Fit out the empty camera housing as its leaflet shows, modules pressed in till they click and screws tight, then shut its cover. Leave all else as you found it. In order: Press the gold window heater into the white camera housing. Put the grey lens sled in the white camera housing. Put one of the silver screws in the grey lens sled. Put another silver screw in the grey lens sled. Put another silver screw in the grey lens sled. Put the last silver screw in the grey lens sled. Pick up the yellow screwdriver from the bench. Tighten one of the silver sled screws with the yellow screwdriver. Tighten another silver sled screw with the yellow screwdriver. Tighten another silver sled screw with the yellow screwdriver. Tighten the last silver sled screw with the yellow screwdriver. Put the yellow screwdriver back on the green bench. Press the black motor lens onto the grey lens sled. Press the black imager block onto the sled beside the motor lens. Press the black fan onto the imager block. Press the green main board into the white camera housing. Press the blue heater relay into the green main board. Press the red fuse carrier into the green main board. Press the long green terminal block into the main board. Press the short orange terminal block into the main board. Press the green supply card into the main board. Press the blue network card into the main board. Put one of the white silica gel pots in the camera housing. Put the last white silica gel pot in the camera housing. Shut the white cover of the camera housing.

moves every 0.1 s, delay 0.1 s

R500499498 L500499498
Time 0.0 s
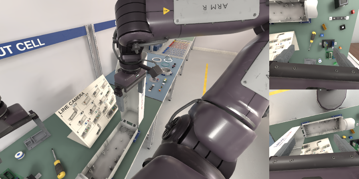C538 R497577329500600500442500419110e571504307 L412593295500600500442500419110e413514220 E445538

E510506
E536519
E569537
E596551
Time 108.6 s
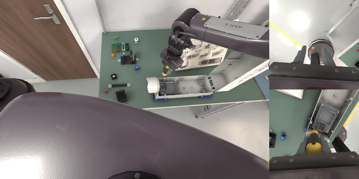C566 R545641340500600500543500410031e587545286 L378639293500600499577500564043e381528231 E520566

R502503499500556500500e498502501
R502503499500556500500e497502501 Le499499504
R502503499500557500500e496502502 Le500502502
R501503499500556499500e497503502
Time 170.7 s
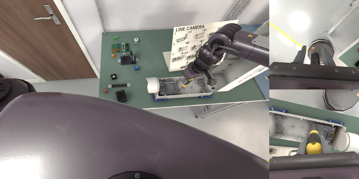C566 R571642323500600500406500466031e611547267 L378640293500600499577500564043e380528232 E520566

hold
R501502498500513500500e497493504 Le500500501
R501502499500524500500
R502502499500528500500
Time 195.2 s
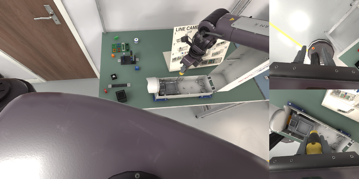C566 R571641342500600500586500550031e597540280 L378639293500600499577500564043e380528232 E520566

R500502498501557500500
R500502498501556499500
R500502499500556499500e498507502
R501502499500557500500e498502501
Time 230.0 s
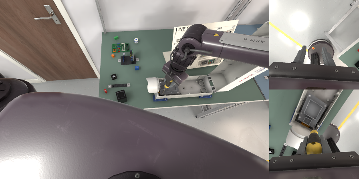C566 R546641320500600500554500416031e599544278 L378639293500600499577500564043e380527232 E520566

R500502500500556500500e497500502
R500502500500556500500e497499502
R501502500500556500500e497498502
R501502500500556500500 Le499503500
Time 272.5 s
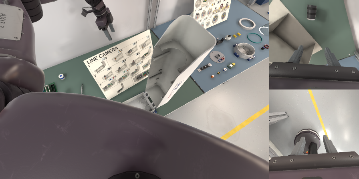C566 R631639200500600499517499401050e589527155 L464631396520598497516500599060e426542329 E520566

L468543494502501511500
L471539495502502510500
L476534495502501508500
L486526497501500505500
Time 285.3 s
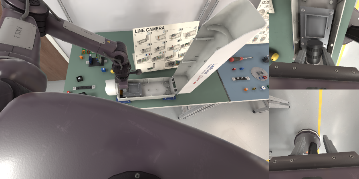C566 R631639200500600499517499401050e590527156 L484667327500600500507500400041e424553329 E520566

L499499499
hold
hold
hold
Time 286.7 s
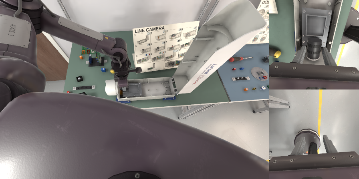C566 R631639200500600499517499401050e589527156 L483660327500600500508500400047e422549328 E520566

L463468491500474500519
L451480489500466500500
L446493488500464500512
L445500487500463500500
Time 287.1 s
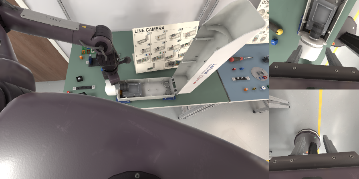C566 R630639200500600500517500401050e589527156 L469646324500600500542500409066e403544318 E520566

L445501487499463500503
L447501487499463500500
L447500487500463501500
L446500487500464501500
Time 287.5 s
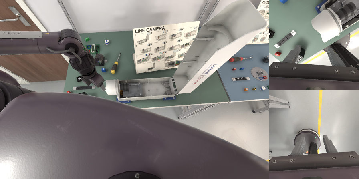C566 R631639200500600499517499401050e590527156 L446646319501600500585499447077e383548294 E520566

L447501488500464500500
L452511489500466500500e489498451
L460522490500471501500e496496470
L474525494500482501500e499499487
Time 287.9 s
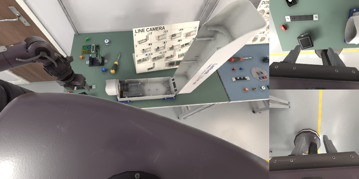C566 R631639201500600500517500401050e590527157 L423648314501600500600499500077e374550268 E520566

L489522498500492500500
R500500500 L497513500
hold
L500500499
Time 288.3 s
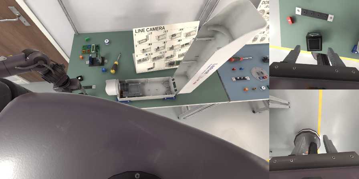C566 R631639201500600499517499401050e590527156 L416657312500600500599500517077e374549266 E520566

hold
hold
hold
L500500500
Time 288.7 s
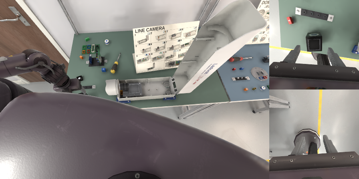C566 R631639201500600499517499401050e590527156 L416657312500600500599500517077e373549266 E520566

L501500501500499500500
hold
hold
L500510497500495500500
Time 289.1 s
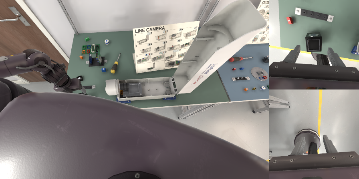C566 R631639200500600499517499401050e590527156 L417657312500600500598500518077e373549266 E520566

L500521496500490500500e501496516
L500524496500491500500e502495520
L500522498500495500500e503497521
L500520499e504499520
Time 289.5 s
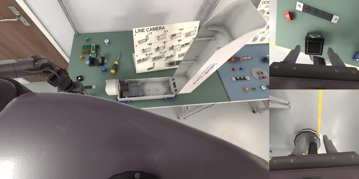C566 R631639201500600499517499401050e590527156 L417666311500600499596500529077e374548272 E520566

L500519499501499500500e504501517
L500517499
L500514499500500500470
L500508499
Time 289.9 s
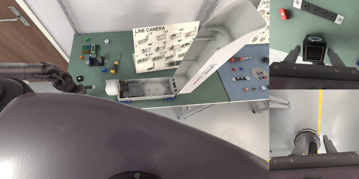C566 R631639200500600499517499401050e590527156 L417675311500600500595500530077e376549280 E520566

hold
hold
hold
hold
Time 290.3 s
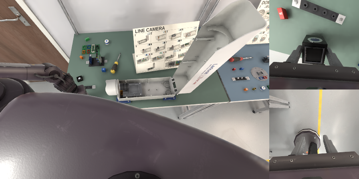C566 R631639200500600499517499401050e590527156 L417676311500600500595500530060e377549282 E520566

hold
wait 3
L499490500
L500478500
L502464500
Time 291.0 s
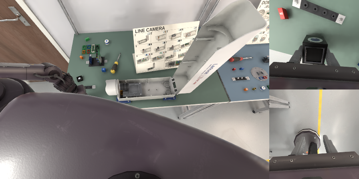C566 R631639200500600499517499401050e590527156 L417674311500600500595500530057e377549280 E520566

L504453499500499500500
L507445500500498500500
L511442501500498500500
L517443503500495500500
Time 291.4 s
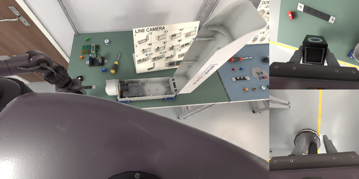C566 R631639201500600499517499401050e590527156 L419655312500600500595500532057e374545268 E520566

L525448506499490500500
L539462509499482500500
L551477511499475500500
L558489513500471500500
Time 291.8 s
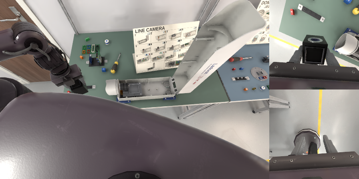C566 R631639201500600500517500401050e590527157 L430633314500600500588500547057e374546272 E520566

L560497513500470500500
L560499512500469500500e540503570
Re500500500 L560499511500469500500e547494563
Re500501500 L560498511500469499500e554483556
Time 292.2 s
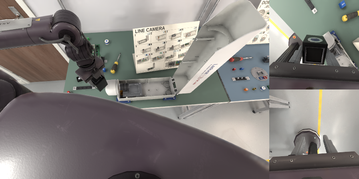C566 R631639200500600499517499401050e590527156 L456631319500600500558500581057e388549302 E520566

L558499511500469499500e558475546
L557501512500469500500e561479538
L554507512500471500500e558495530
L544524509501480500500e549509522
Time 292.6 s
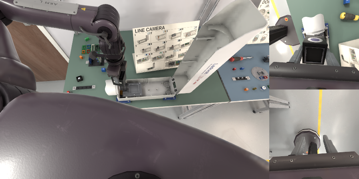C566 R631638200500600499517499401050e589527156 L483630325500600499514501599057e413539324 E520566

L530540505501489499500
L515542502500495499500
L505536501500498499500
L500531500
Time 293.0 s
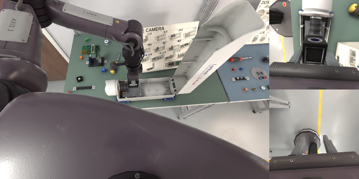C566 R630640200500600499517499401050e589527155 L498646328499600499493500600057e430548330 E520566

L498528498
L499524499
L499519500e507507501
L498510499e505502501
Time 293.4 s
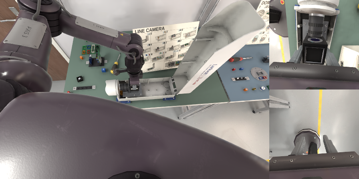C566 R630640200500600499517499401050e590527156 L499659328500600500493500600057e434555331 E520566

Le501501500
hold
L498499499
hold
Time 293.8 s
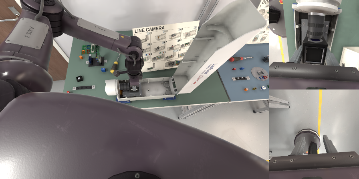C566 R630639200500600499517499401050e589527155 L498661328500600500493500600057e434555331 E520566

hold
hold
L498499499
hold
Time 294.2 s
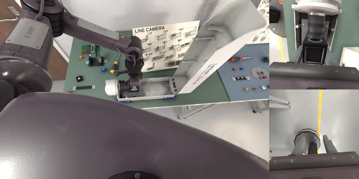C566 R630639200500600499517499401050e589527155 L498661328500600500493500600057e434555331 E520566

hold
hold
L499499499
L499501498500499500500
L498502498
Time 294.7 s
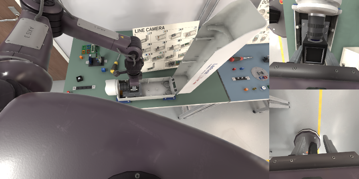C566 R630639200500600499517499401050e589527155 L498661328500600500493500600057e434555331 E520566

L498502499
L499503500
L499503500
L499502499
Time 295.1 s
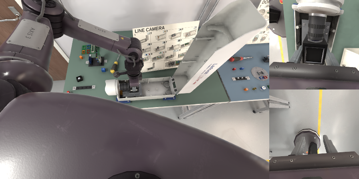C566 R630639200500600499517499401050e589527155 L498663328500600500492500600057e434556331 E520566

hold
hold
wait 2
L498500499
L498503499
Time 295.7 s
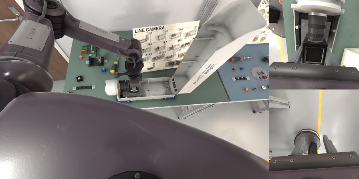C566 R630639200500600499517499401050e589527155 L498664328500600500492500600057e435556331 E520566

L499504499
L499504499
L499504499
L498505499
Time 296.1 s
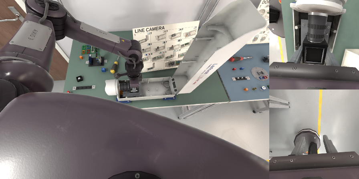C566 R630639200500600499517500401050e589527156 L498666328500600500492500600057e435557331 E520566

L498507499
L498509499
hold
L498508499
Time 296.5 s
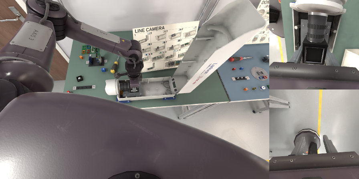C566 R630639201500600500517500401050e589527156 L498666329500600500492500600057e435558331 E520566

L498506499
L498505499
L498503499
L498501499
hold
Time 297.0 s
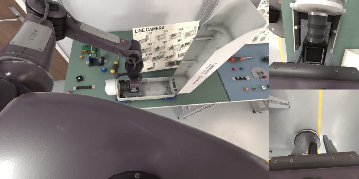C566 R630639201500600499517499401050e589527156 L498666328500600500492500600057e435558331 E520566

hold
L499499499
hold
hold
hold
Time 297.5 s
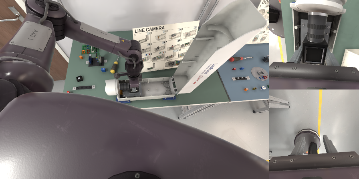C566 R630639200500600499517499401050e589527155 L498666328500600500492500600057e435558330 E520566

L499499499500500500510
L499499499500500500506
hold
hold
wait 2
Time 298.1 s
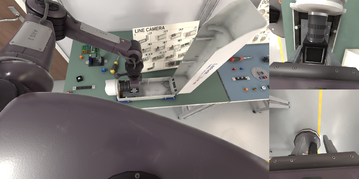C566 R630639200500600499517499401050e589527156 L498666328500600500492500600063e435558331 E520566

L498497500
L498488500
L498477500
L497465499
L491458501500494500500
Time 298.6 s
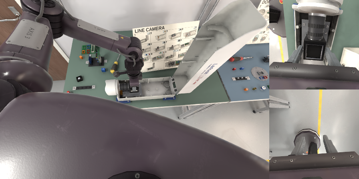C566 R630639200500600499517499401050e589527155 L498660328500600500492500600063e433555331 E520566

L474460506500482500500
Re501501500 L458469509500473500497e456484486
L446485512500470500500e451491480
L440497514499470500500e450499475
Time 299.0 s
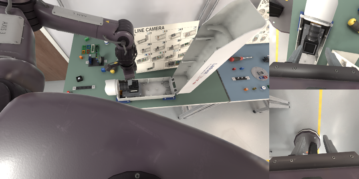C566 R630639200500600500517500401050e588527156 L488644331500600501468500595063e419547327 E520566

L440500514499471500500e453501471
L440500514500471500500e456501467
L440500514500471500500e461501465
L441500514500471501497e468501466
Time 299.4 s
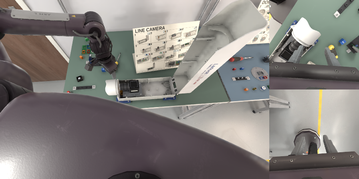C566 R631639200500600499517499401050e590527155 L462643337501600500429501571060e398547313 E520566

L441500514500471501500e473501468
L440500514500471501500
L440500514500471500500
L441501513500471500500
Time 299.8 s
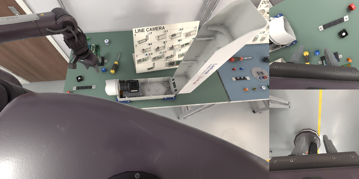C566 R631639200500600499517500401050e590527156 L436643344500600500405500532057e385548298 E520566

L442504514501471501500
L447513513500472501500
L458531509500476500500
L470544507501481500500
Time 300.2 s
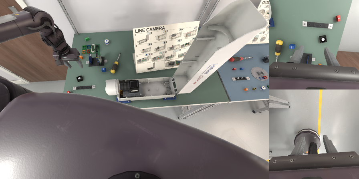C566 R631639200500600500517500401050e590527156 L410646351500600499401500488057e381548290 E520566

L480548505501486501500
L489544502500490501500
L496533500501495500500e509505515
L499520499
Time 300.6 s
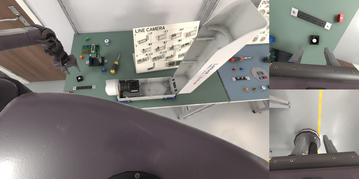C566 R631639200500600499517499401050e590527156 L400666353500600499407499464057e384552297 E520566

L500508499501500500500
hold
hold
hold
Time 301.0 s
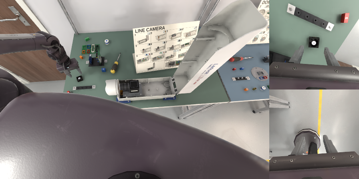C566 R631639200500600499517499401050e590527156 L400672353500600500407500463057e386552299 E520566

hold
hold
L501499499
hold
L501499499
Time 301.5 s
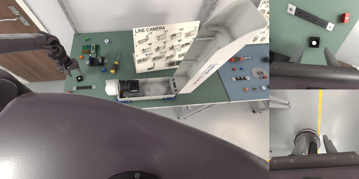C566 R631639200500600499517499401050e590527156 L400672353500600500407500463057e386552299 E520566

hold
hold
L500509499
L499519499
L499523498
